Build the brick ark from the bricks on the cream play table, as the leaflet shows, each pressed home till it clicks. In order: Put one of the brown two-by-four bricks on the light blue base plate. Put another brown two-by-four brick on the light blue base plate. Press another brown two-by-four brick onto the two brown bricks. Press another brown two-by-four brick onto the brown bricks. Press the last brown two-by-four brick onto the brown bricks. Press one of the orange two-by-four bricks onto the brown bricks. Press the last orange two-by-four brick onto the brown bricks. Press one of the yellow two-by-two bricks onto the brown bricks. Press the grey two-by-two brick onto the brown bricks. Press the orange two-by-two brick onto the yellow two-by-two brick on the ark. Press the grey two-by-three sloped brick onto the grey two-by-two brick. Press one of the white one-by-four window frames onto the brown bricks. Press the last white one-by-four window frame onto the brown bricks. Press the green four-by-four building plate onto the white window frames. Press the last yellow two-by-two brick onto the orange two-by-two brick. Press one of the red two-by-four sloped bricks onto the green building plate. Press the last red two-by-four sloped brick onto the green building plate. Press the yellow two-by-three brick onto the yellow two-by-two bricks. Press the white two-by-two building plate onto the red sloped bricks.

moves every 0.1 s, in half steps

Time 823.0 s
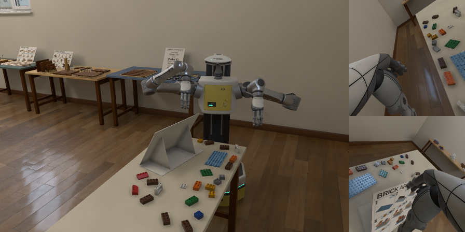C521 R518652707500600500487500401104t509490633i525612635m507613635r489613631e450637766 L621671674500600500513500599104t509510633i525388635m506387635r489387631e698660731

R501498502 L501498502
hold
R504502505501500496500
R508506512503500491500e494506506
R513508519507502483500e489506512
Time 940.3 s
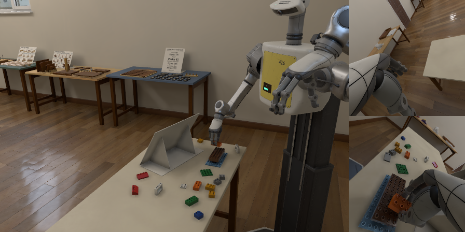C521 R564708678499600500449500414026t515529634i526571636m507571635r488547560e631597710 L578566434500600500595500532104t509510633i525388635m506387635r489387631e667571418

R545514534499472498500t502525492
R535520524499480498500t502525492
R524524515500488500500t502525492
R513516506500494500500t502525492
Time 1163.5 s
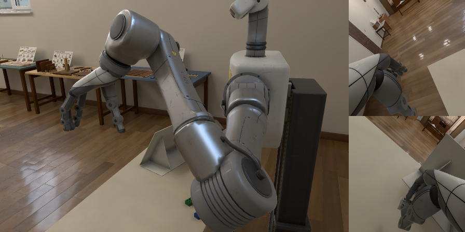C521 R522703608500600500405500531013t516531622i518571624m507549569r489547561e627619612 L453566404500600500597500476104t509510633i525388635m506387635r489387631e521571343

R539472546500504500500
R539472548
R540474550500502500500
R539478548500504500500
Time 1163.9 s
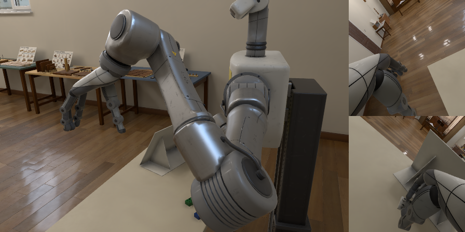C521 R530697618500600500406500533013t516531622i518571624m507549569r489547561e633608616 L453566404500600500597500476104t509510633i525388635m506387635r489387631e521571343

R541478547
R542480549500504500500
R542482549
R542484549502502499500
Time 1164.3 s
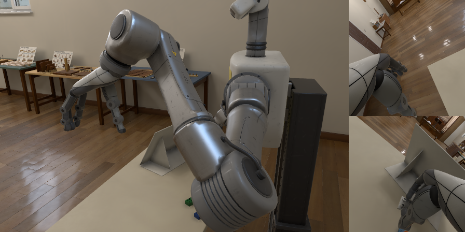C521 R539693629500600500407500536013t516531622i518571624m507549569r489547561e638598617 L454566404500600500597500476104t509510633i525388635m506387635r489387631e521571343

R542484549502504499500
R540486552
R542490551500504500500
R542494551
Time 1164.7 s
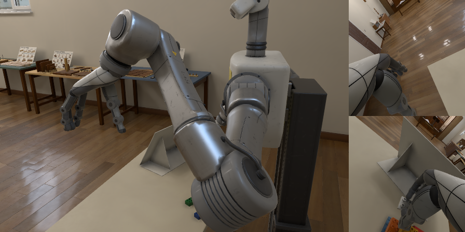C521 R547690640500600500407500538013t516531622i518571624m507549569r489547561e641590618 L454566404500600500597500476104t509510633i525388635m506387635r489387631e521571343

R542496551500504500500
R542498551
R542502551502504499500
R542506551
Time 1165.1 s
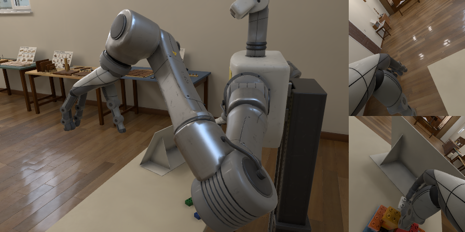C521 R556690651500600500408500540013t516531622i518571624m507549569r489547561e643585618 L454566404500600500597500476104t509510633i525388635m506387635r489387631e521571343

R542512549500504500500
R535520541
R526526534
R517526520
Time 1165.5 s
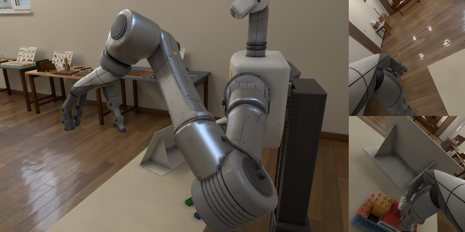C521 R563694660500600500409500541013t516531622i518571624m507549569r489547561e642586619 L454566404500600500597500476104t509510633i525388635m506387635r489387631e521571343

R509520508502502499500
R503510501
hold
hold
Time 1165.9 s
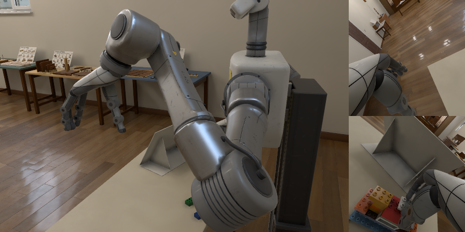C521 R564697661500600500409500542013t516531622i518571624m507549569r489547561e642588618 L454566404500600500597500476104t509510633i525388635m506387635r489387631e521571343

hold
hold
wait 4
R500500500491500505500
R500502500484500509500
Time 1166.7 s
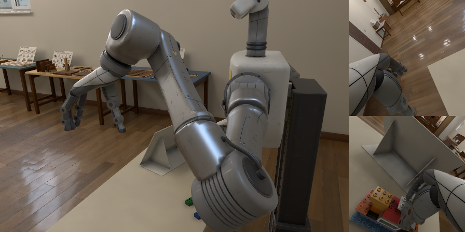C521 R564697661498600496409500542013t516531622i518571624m507549569r489547561e641588619 L454566404500600500597500476104t509510633i525388635m506387635r489387631e521571343

R501504502482500510500
R501504502484500508500
R503514501489500506500
R502522499
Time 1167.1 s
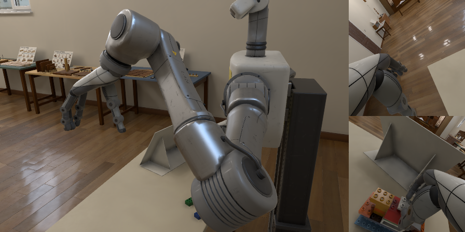C521 R564700661493599487409499542013t516531622i518571624m507549569r489547561e637587622 L454566404500600500597500476104t509510633i525388635m506387635r489387631e521571343

R501520497
R502510499
R502506499
R502506499
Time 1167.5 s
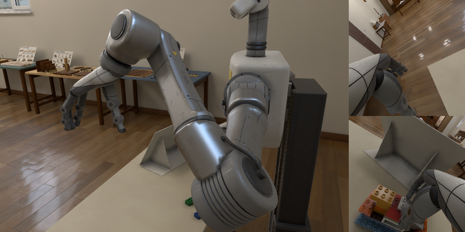C521 R564703661493599487409499542013t516531622i518571624m507549569r489547561e637590622 L454566404500600500597500476104t509510633i525388635m506387635r489387631e521571343

R499504498
R499502498
hold
R502500499
R502502499
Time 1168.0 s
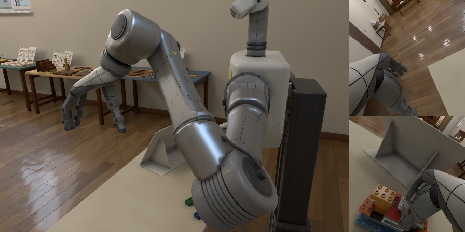C521 R564703661493599487409499542013t516531622i518571624m507549569r489547561e636590622 L454566404500600500597500476104t509510633i525388635m506387635r489387631e521571343

R502506499
R502512499
R502520499
R502524499
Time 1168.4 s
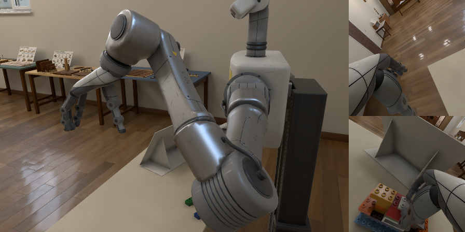C521 R564704661492599487409499542014t516530622i518571623m507549569r489547561e636592622 L454566404500600500597500476104t509510633i525388635m506387635r489387631e521571343

hold
hold
R504506499
R504498499
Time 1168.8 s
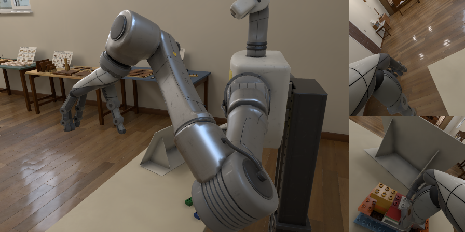C521 R564705661493599487409499542014t516530622i518571623m507549569r489547561e636592622 L454566404500600500597500476104t509510633i525388635m506387635r489387631e521571343

R502496499
hold
hold
Rt501508498i501492498m500500499r500500499
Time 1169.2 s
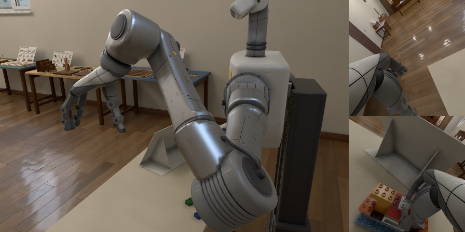C521 R564704661493599487409499542013t516531622i518571623m507549569r489547561e636591622 L454566404500600500597500476104t509510633i525388635m506387635r489387631e521571343

Rt500503499i500497499
Rt500499500i500501500m500500501r500500501
Rm500500501r500500501
Rt500499500i500502500
Rt500498500
Rt499496500i499504500
hold
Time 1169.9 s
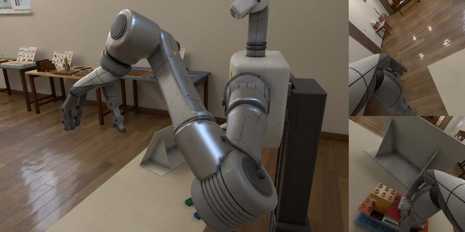C521 R564704661493599487409499542017t516528622i518574623m507549569r489547561e636591622 L454566404500600500597500476104t509510633i525388635m506387635r489387631e521571343

Rt500497500m500499504r500498503
Rm500499506r500499505
Rm500500506r500499506
Rm500500506r500499505
